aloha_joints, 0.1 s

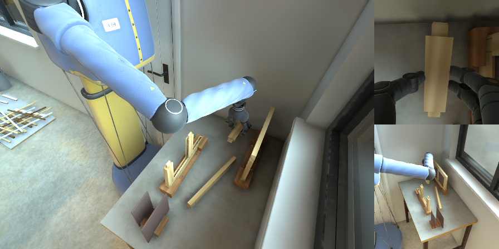R joints 67 0 -93 80 -71 -25 164, 681 283 76, 10 16 -98, 100 1 10, 39, tips 0 -31 176, 15 30 178, -15 30 178. Torso joints 924. Base. Camera 922 -527 929, -42 55 -72, 79 62 2
[1.174, -0.002, -1.632, 1.393, -1.239, -0.441, 2.855, 0.26, 0.000, -0.031, 0.176, 0.015, 0.030, 0.178, -0.015, 0.030, 0.178, 0.924, 0.000, 0.000, 0.000]

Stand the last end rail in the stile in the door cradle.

[1.139, 0.138, -1.587, 1.628, -1.133, -0.561, 2.946, 0.16, 0.000, -0.011, 0.170, 0.015, 0.015, 0.173, -0.015, 0.014, 0.174, 0.924, 0.000, 0.000, 0.000]
